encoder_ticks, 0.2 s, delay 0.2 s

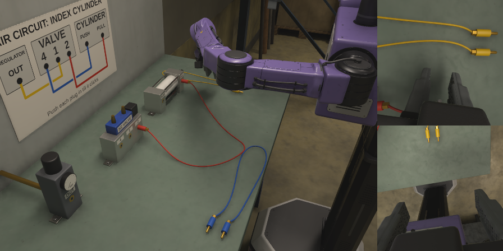R joints 170 34 54 109 9 -114 92, 336 -125 1230, 0 0 -100, 0 -100 0, 94. L joints 91 15 88 76 -49 -86 -20, 528 -58 947, -9 -36 -93, -97 23 0, 28. Torso joints 734. Base. Camera 173 1064 1529, 31 -75 -58, -92 -38 0
3978,2438,2662,3294,2151,756,3097,94,3078,2222,3047,2913,1496,1071,1820,28,734,0,0,2048

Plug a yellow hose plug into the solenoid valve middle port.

3977,2441,2661,3299,2147,761,3095,94,3029,2087,3097,2757,1623,814,1442,28,737,0,0,2048
